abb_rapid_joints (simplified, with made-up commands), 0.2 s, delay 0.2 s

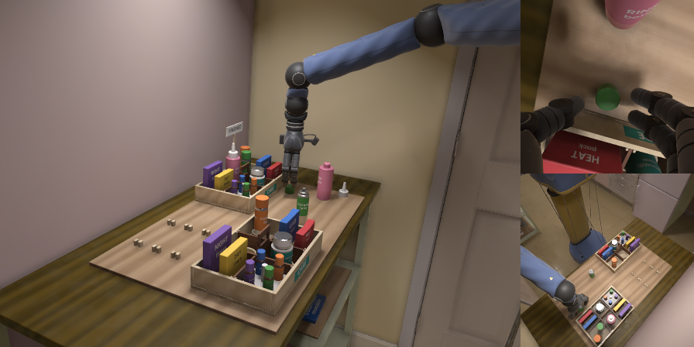R joints 91 56 -116 76 -65 6 6, 800 -615 67, -1 0 -100, -25 97 0, 55, tips 0 -39 176, 15 38 178, -15 38 178. Torso joints 861. Base. Camera 330 689 568, 39 -86 -34, -90 -43 5
MoveAbsJ [90.9,56.0,-116.3,75.7,-65.4,6.1,6.5], v10, fine, tool0;
g_MoveTo 54.8;
Set_thumb [0.0,-39.3,176.4];
Set_index [15.2,38.0,177.7];
Set_middle [-15.2,38.0,177.7];
Set_torso [861.0];
Set_base [0.0,0.0,0.0];

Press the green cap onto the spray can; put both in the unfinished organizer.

MoveAbsJ [89.8,55.7,-116.2,75.0,-64.4,5.8,6.3], v80, fine, tool0;
g_MoveTo 47.5;
Set_thumb [0.0,-34.8,176.4];
Set_index [15.2,34.0,177.7];
Set_middle [-15.2,34.0,177.7];
